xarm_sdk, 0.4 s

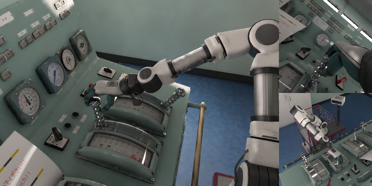R 846 -277 1051, 46 2 -89, 88 14 46, 46, tips 15 13 124, 21 75 126, 3 74 126, -12 67 122. Camera 516 426 1680, 18 -78 -59, -97 -25 4
arm.set_servo_cartesian([845.9, -277.3, 1051.1, 152.9, 2.4, 97.8])
arm.set_gripper_position(407)
arm.move_thumb(14.7, 13.3, 124.3)
arm.move_index(21.0, 74.5, 125.7)
arm.move_middle(3.4, 74.0, 125.9)
arm.move_ring(-12.5, 66.9, 121.9)

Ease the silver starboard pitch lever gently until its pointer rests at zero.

arm.set_servo_cartesian([804.4, -277.3, 1058.6, 150.6, 2.5, 99.5])
arm.set_gripper_position(244)
arm.move_thumb(15.7, 27.7, 122.3)
arm.move_index(21.0, 60.6, 122.7)
arm.move_middle(4.3, 64.3, 122.9)
arm.move_ring(-12.5, 66.1, 121.9)
